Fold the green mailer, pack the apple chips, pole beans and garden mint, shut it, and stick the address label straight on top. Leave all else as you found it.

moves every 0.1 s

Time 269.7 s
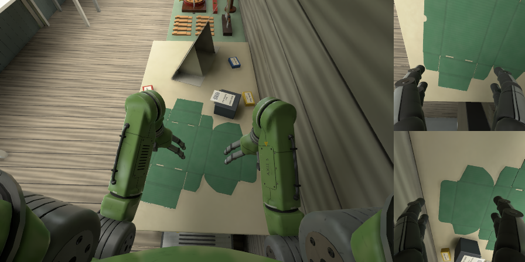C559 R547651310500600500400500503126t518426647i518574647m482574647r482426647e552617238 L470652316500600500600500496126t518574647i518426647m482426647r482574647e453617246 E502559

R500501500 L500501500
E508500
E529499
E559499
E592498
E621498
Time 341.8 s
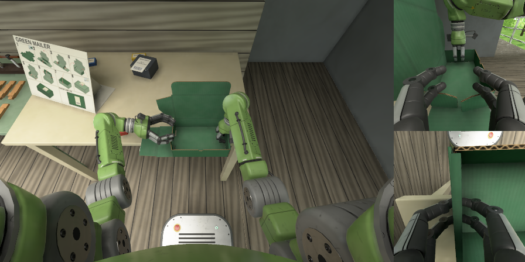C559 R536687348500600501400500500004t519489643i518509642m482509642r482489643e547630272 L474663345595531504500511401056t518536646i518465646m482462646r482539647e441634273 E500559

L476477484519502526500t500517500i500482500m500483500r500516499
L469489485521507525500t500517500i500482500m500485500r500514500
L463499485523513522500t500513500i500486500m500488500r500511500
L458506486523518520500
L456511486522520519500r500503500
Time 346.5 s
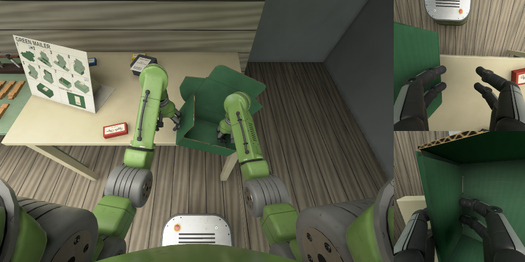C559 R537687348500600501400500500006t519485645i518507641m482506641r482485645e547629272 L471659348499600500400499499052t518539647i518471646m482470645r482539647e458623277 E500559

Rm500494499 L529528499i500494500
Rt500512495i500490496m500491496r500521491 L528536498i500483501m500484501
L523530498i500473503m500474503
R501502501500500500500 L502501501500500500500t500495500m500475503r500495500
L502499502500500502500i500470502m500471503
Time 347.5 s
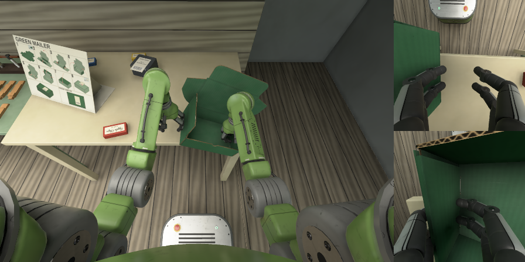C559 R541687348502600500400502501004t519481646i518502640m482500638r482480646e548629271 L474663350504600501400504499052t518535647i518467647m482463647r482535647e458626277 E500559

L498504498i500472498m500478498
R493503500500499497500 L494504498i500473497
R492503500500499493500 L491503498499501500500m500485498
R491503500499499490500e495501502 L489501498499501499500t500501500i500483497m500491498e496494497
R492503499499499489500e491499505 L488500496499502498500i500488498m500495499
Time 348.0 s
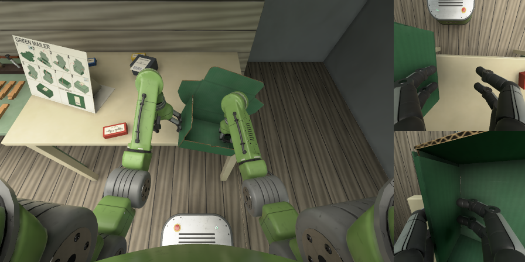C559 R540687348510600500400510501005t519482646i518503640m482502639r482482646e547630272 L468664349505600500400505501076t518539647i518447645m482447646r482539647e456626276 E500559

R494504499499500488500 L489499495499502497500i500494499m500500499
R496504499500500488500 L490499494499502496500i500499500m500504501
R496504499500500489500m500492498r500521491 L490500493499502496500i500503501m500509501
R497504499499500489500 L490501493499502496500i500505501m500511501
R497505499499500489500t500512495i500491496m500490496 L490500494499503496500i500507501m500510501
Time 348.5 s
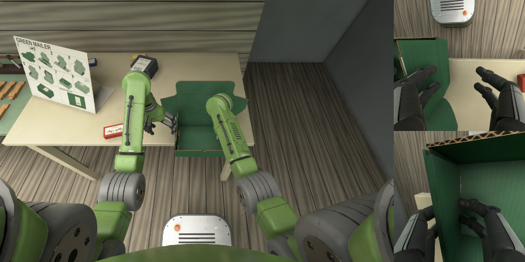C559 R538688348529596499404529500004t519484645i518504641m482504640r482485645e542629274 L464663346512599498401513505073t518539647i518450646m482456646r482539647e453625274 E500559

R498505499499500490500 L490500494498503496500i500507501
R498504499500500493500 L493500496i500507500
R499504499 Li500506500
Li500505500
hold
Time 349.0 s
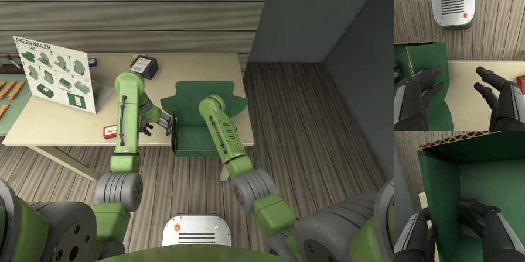C559 R538688348536593500407536500004t519483646i518504640m482504640r482484646e540629275 L461663345515599496401515507063t518539647i518460647m482461647r482539647e452624273 E500559

hold
Ri500490495m500489495r500519492
Lm500500499
L499501499
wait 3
L510495506502496506500
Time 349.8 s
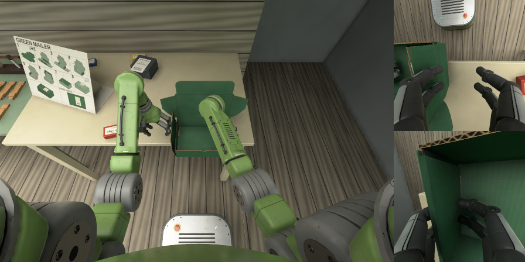C559 R538688348536593500407536500004t519483646i518504640m482504640r482484646e540629275 L461663345514599497401514506062t518539647i518461647m482462646r482539647e452624273 E500559

L520489512503493512500
L525489510503494512500
Rm500488494 L525494504501498508500
L525501500m500498501
L523506500i500499500
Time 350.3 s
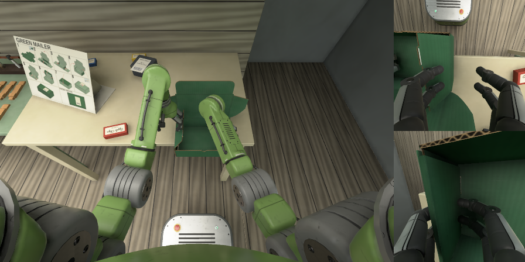C559 R538688348536593500407536500004t519483646i518504640m482504640r482484646e540629275 L473660348500600500400500500061t518539647i518462647m482462647r482539647e458621276 E500559

L515507499
Li500498500
Lm500497500
L500501500i500497500
L502502500m500496500
L509509500i500496500
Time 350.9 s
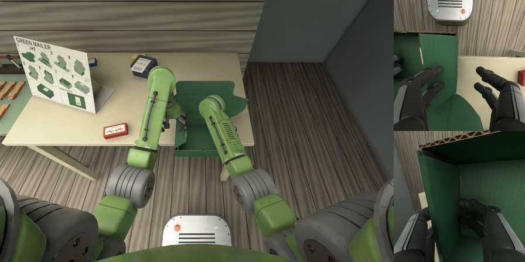C559 R538688348536593500407536500004t519483646i518504640m482504640r482484646e540629276 L476661348500600500400500500061t518539647i518463647m482462647r482539647e460622277 E500559

L516517500e505504500
L517523500m500496500e505505498
Re500500500 L515525500i500496500m500496500e504509498
Rt500511496m500487493r500518493 L508517500m500496500
L503507500
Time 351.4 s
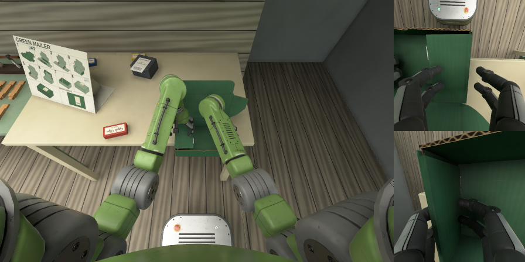C559 R538688348536593500407536500004t519483646i518504640m482504640r482484646e540629275 L483669348500600500400500500064t518539647i518459647m482460646r482539647e462625277 E500559

Li500501500
L500502499i500502500
Re500494501 L500505499t500497500i500503500m500501500r500497500
L500519497t500496499i500506500m500505500r500494499
L500533496t500486498i500520497m500521497r500480496
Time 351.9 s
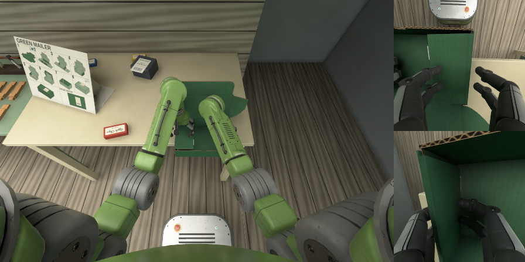C559 R538689348536593499407536500004t519483646i518503640m482503640r482483646e540628276 L483674348500600500400500500060t518537647i518461646m482460646r482536647e461627276 E500559

L499533496t500475493i500536489m500537489r500465488
L498522498t500471491i500540485m500541485r500462485
L499517498t500479493i500524491m500525491r500469488
L501517498t500488497i500508499m500509498r500481495
L500520498t500498500i500499501m500500501r500496500
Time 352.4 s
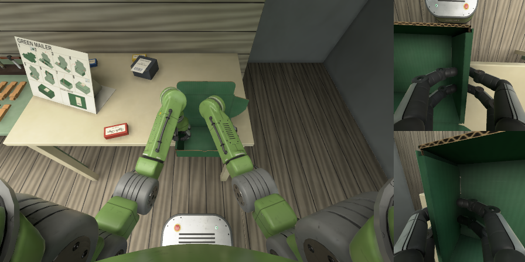C559 R539689348537593500407537500004t519482646i518503640m482502639r482482646e540628276 L481682348500600501400500500013t518518642i518489639m482489640r482518641e461631275 E500559

L499523498t500502500i500497501m500497501r500502501
L498522498t500502500i500497501m500497501
L498515499t500505504i500488507m500488507r500505505
L497508499t500499502i500500504m500501503r500496502
L497504499t500487496i500518495m500519494r500480494
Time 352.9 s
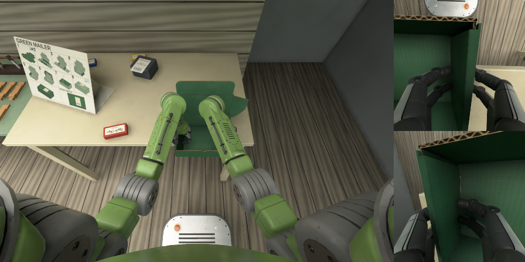C559 R538689348536593500407536500004t519482646i518503640m482502639r482483646e540628276 L481688347500600500400500500030t518524646i518478645m482478646r482523646e460633274 E500559

L497502499t500474488i500537480m500538480r500464481
L496502500t500471484i500543472m500543472r500458473
L496500500t500473486i500538476m500538476r500461475
L499498500t500480489i500525485m500526484r500467480
L498497499
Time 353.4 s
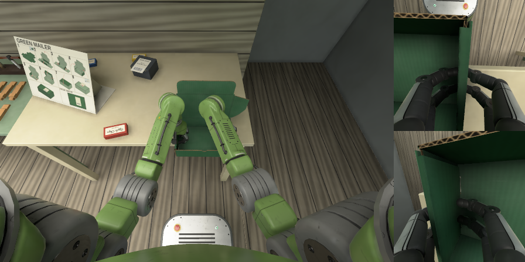C559 R538689348536593499407536500004t519482646i518503640m482503639r482483646e540628275 L479688347500600500400500500003t518512642i518493640m482493640r482512642e460633273 E500559

L498497499
L498499500i500527483
hold
hold
hold
L499503499t500486493i500521489m500522488r500474485
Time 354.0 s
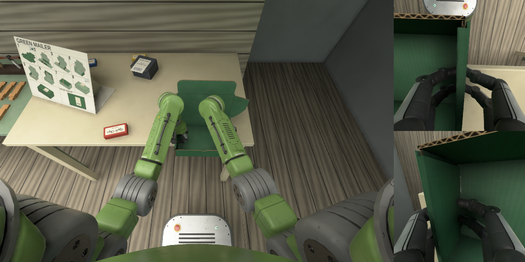C559 R538689348536593500407536500004t519482646i518503640m482503639r482483646e540628275 L479688347500600500400500500003t518512641i518493641m482492641r482511642e460633273 E500559

L499507499t500489495i500516492m500517491r500479489
L499509499t500492496i500513494m500514493r500482491
Rt500512495i500491495m500487492 L499509499t500493497i500510496m500511495r500484492
L500510499t500494498i500508497m500509496r500485493
L500513499t500496498i500507498m500508497r500487494
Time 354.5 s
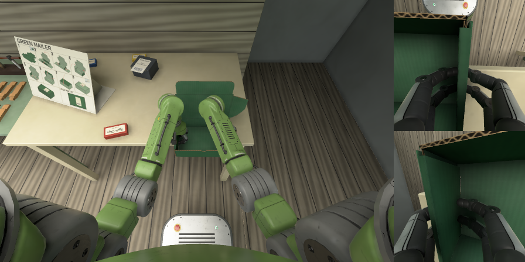C559 R538689348536593500407536500004t519483646i518503640m482503639r482483646e540628276 L479690348500600501400500500004t518512642i518492641m482492641r482511642e459633273 E500559

L500513499t500496499i500506498m500508497r500488495
L500511499t500497499i500509496m500509496r500490496
L500505499i500508496r500491497
L500499498t500497499i500508497m500509497
L499499499i500507497m500508497
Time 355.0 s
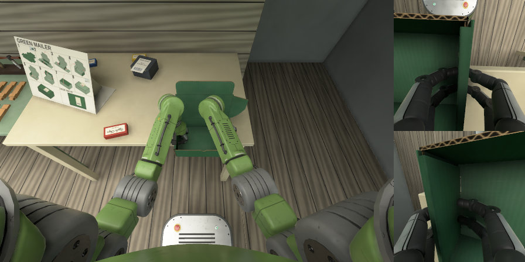C559 R538689348536593499407536500004t519483646i518503640m482503639r482483646e540628276 L479690347500600500400500500006t518513642i518492641m482491641r482512642e460633273 E500559

hold
Lt500497499
L500500499r500491497
R501502500 L500499500
R499496505500500502500 L498493505
R496490512500500505500 L495488511
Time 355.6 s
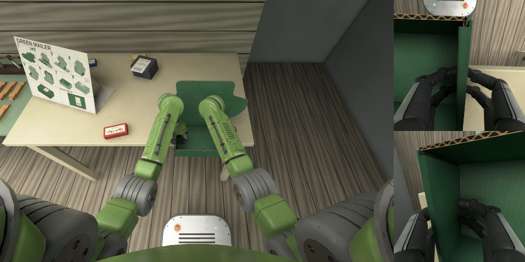C559 R537689348535594499406535500004t519483646i518503640m482503640r482483646e540628276 L478688348500600500400500500006t518513643i518491642m482491642r482512642e460633274 E500559

R494490518500500507500 L492490517
R493495521500500509500 L490496521
R492499522500500509500t500510496i500489495m500485491 L490499522
R492499523501500510500 L490499522r500491496
R491499522501500510500 L489500521
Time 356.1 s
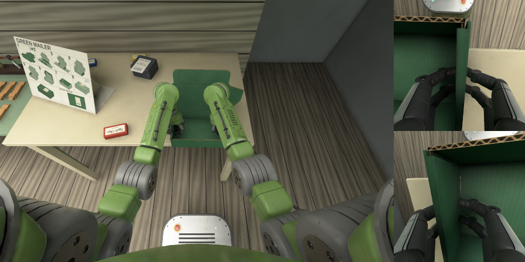C559 R533686359520598499402520500004t519484645i518504641m482504640r482484646e540623285 L474685358500600499400500500006t518513643i518491642m482491642r482512642e459629283 E500559

R492499522501500510500 L490501521
R492500522501500510500i500488493m500484490r500516494 L490501520
R492502521501500509500 L490502520
R494505517501500508500 L492505516
R496508512501500506500 L494508511
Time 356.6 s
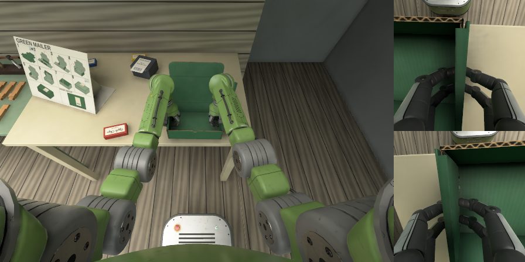C559 R528687370505600499400505500004t519484645i518504641m482504640r482485646e541619295 L469686369500600499400500500006t518513642i518491642m482491642r482512642e459625293 E500559

R498509507501500504500 L496509506
R498508504501500503500 L498509503t500498499
R499507501t500508497i500486492r500515495 L499507501
R500507500
hold
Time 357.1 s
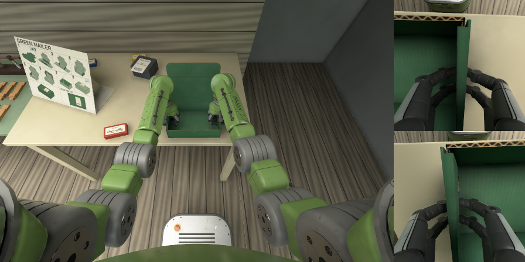C559 R527689374501600500400501500004t519484645i518504641m482504640r482485645e541619299 L468690372500600500400500500006t518513642i518491642m482491642r482512642e458625296 E500559

hold
R500501500500500500500
hold
R500502500
hold
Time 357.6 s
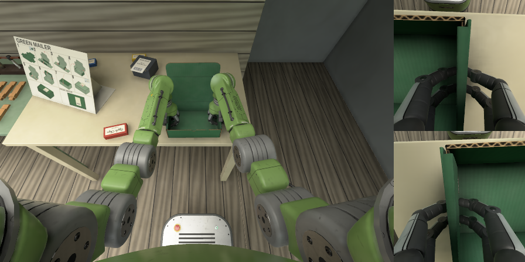C559 R527688373501600500400501500004t519484645i518504641m482504640r482485646e541619298 L468690372500600500400500500006t518513642i518491642m482491642r482512642e458625295 E500559

Lm500508497
R500500499500500500500
L500501499500500500500
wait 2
Rt500506498i500488493m500487492r500512496 Li500506497m500506497r500492497
Rt500502499i500495497m500495497r500505498 Lt500499500i500502499m500502499r500497499
Rt500499500i500501500m500501500r500499500 Lt500501500i500499500m500499500r500501500
Rt500499500i500501500r500499500 Li500499500m500499500r500501500
Rt500498500i500501500m500501500r500499500 Lt500502500i500498500m500498500r500502500
Rt500498500i500502500m500502500r500498500 Lt500503500i500498500m500498500r500502500
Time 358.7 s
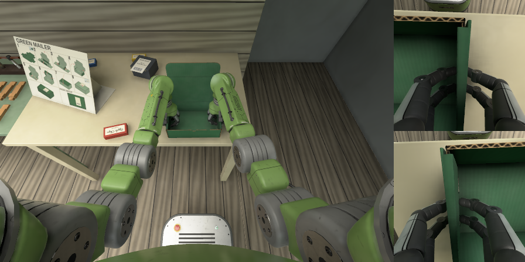C559 R527688373501600500400501500008t519482646i518506642m482507641r482483646e541619298 L468690371500600500400500500009t518514643i518489642m482489642r482514642e458625295 E500559

Rt500495500i500507501m500507501r500494500 Lt500506501i500493501m500493501r500506501
R500501499t500493500i500514503m500516503r500492500 Lt500510502i500487503m500487503r500510503
Rt500494501i500515504m500516505 Lt500510503i500487504m500487504r500511504
Ri500512504 Li500490503m500489503r500509503
Ri500507502m500506502 Lt500504501i500494501
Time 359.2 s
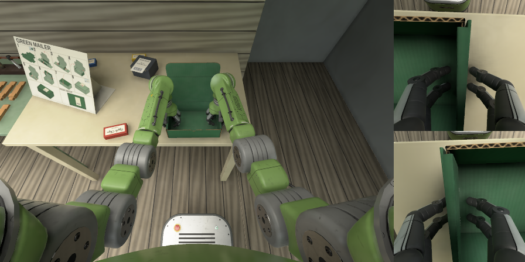C559 R527688373501600500400501500032t519474646i518522646m482523645r482475646e541619297 L468690371500600500400500500035t518526646i518475646m482475646r482526646e458625295 E500559

Ri500504501m500503501r500499501 Lt500502501i500495501m500496501
Lt500502501
Lm500497500r500501500
R500499499i500501500 L500499499m500497500
R501489498499500501500 L500487499r500501500
R502477497 L499472500m500500501
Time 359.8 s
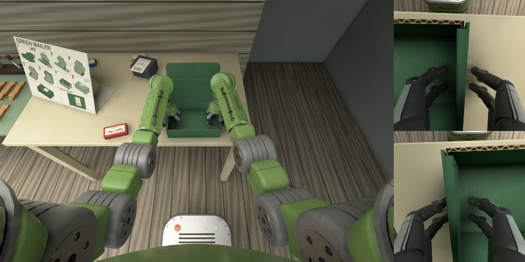C559 R527687373501600500400501500036t519474647i518526647m482526646r482474647e541618297 L468688371500600500400500500043t518529647i518471647m482470646r482529646e458624295 E500559

R503468498 L499463501m500501500
R503465497 L500462500
R502463498 L500462500
R502464499 L500464501
R502476499 L500476501
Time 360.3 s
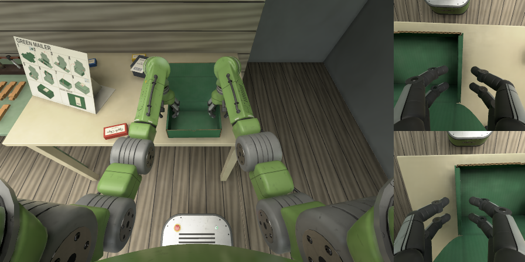C559 R528668372500600500400500500037t519474647i518526647m482526646r482474647e542612297 L467668372500600501400500500043t518529647i518471647m482471646r482529646e458617296 E500559

hold
hold
L500501499
hold
R500500499
hold
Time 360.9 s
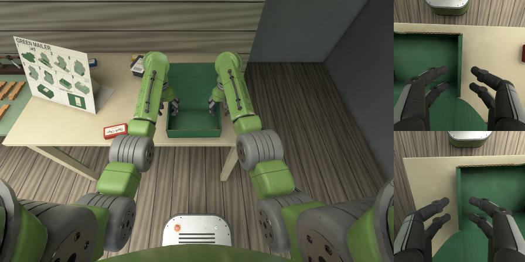C559 R529666372500600499400500500037t519474647i518526647m482526646r482474647e542611297 L467666372500600500400500500043t518529647i518471647m482471646r482529646e458616297 E500559

R500499498 L501500498
hold
hold
hold
R513478494507499500500t500495500i500505500m500505500r500495500 L482489496500511500500t500505500i500495500m500495500r500505500
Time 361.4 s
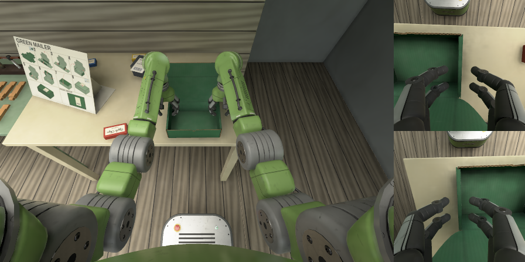C559 R529665372500600500400500500037t519474647i518527647m482526646r482473647e542610297 L467665372500600500400500501043t518529647i518470647m482471646r482529646e458616296 E500559

R526456487513499500500t500489500i500511500m500511500r500490500 L462479492500522500500t500510500i500490500m500489500r500511500
R532444482516498500500t500485500i500515500m500516500r500485500 L448482489501529500500t500515500i500485500m500485500r500515500
R532444482516498499500t500483500i500517500m500518500r500483500 L443493487501533500500t500516500i500483500m500483500r500517500
R533446484515498499500t500483500i500518500m500518500r500482500 L440500487500534501500
R531451487514498499500t500483500i500518500m500518500r500482499e511499479 L440502489500534501500e487503497
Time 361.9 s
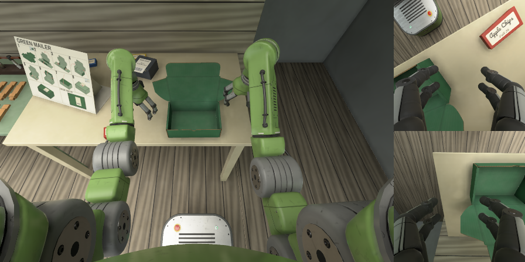C559 R546636365500596529400501496085t519449647i518550647m482550647r482451647e549611280 L439659367500600501416500554083t518549647i518451647m482451647r482549647e448618293 E500559

R520469492509499500500t500483500i500518500m500518500r500482499 L440502489500535501500
R507488496t500487500i500514500m500514500r500486500 L440501488500535501500
Rr500491500 L440501488500535501500
L443507489500533501500
L454525491500526501500
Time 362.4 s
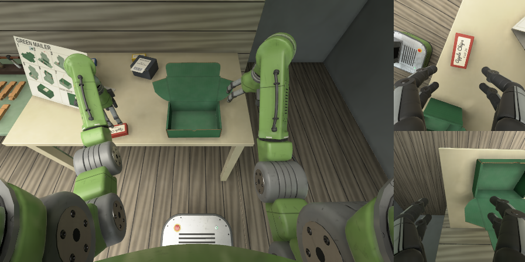C559 R549630364500594534400501496117t519433647i518567647m482567647r482433647e550611276 L408661361501600500463500593085t518550647i518450647m482450647r482550646e435620292 E500559

L469539493501518501500
L485531495501510501500
L495513498
hold
hold
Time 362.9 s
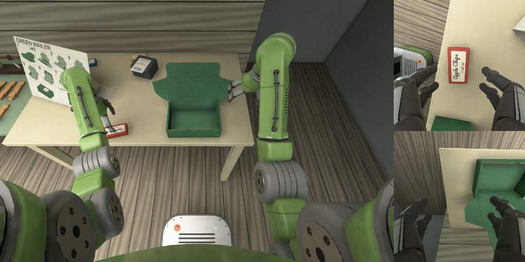C559 R549630364500594534400501496117t519433647i518567647m482567647r482433647e550611276 L402671360500600500475500597085t518550647i518450647m482450646r482550646e432626291 E500559

R501501499
hold
L501500500
L502500500
hold
hold
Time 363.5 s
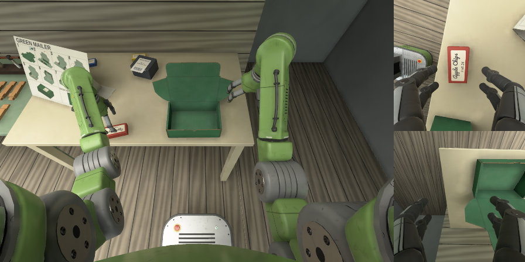C559 R549630364500594534400501496117t519433647i518567647m482567647r482433647e550611276 L402671360500600500475500597085t518550647i518450647m482450646r482550646e432626291 E500559

hold
L500519497t500497500i500502500m500503500r500497500
L500536496t500492500i500510500m500510500r500490500
L500538496t500498500i500502500m500503500r500497500
L500529498t500502500m500499500r500502500
